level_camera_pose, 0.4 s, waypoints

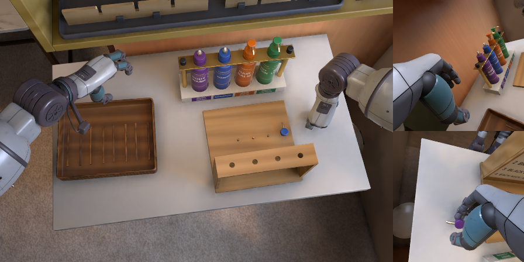R 400 1148 485, 19 87 46, -32 50 -80, 34, tips 22 31 153, 30 85 155, 6 86 154. L -219 927 469, 18 95 26, -54 31 -78, 67, tips 22 -14 153, 30 -102 155, 6 -102 154. Base. Camera 1195, 0 94 34, 100 0 0
R600787371519587546468550420034t500500500i500500500m500500500 L445732367518595526446531422067t500500500i500500500m500500500 B500500500

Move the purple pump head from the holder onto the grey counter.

R600789371519586547468550420033m500499499 L445732367518595525446531422067t499501500i500499500 B500501500
